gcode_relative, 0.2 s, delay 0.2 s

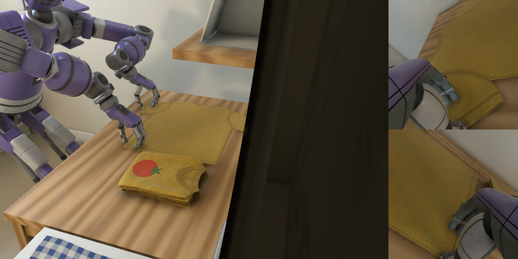R 521 -156 17, 3 0 -100, 100 0 3, 36, tips 15 21 124, 21 72 125, 4 72 125, -12 73 122. L 445 136 16, 2 1 -100, -88 -47 -2, 35, tips 15 -22 124, 21 -72 125, 4 -72 126, -12 -73 122. Base. Camera 980 -996 592, -24 84 -49, 96 29 3

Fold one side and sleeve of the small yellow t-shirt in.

T1 G91 G1 X-0.1 Y0.0 Z-1.2 A0.0 B0.0 C0.0 S35.5
T2 G91 G1 X0.1 Y-0.1 Z-1.9 A0.0 B0.0 C0.0 S37.5
T2 M100 (thumb) 1.0 1.8 0.7
T2 M100 (middle) 0.0 -1.1 -1.0
